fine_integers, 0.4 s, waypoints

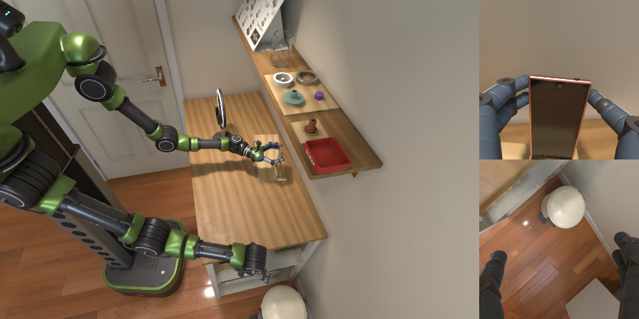R 691 -275 865, 30 -4 -95, 90 -31 29, 126, tips 0 -75 146, 12 74 147, -12 74 147. L 819 270 992, 100 9 0, 9 -100 0, 65, tips 0 41 145, 12 -41 147, -12 -41 146. Base. Camera 639 -552 1917, -2 64 -77, 100 5 1
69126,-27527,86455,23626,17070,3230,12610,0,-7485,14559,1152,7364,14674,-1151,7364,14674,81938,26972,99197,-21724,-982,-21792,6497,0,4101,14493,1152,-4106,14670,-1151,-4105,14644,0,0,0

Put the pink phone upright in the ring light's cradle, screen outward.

69115,-27537,86463,23618,17065,3233,12610,0,-7483,14560,1152,7361,14675,-1152,7361,14675,68536,29475,107658,-21454,-1269,-21923,4998,0,1771,14022,1152,-2206,14380,-1151,-2103,14347,1,3,-1
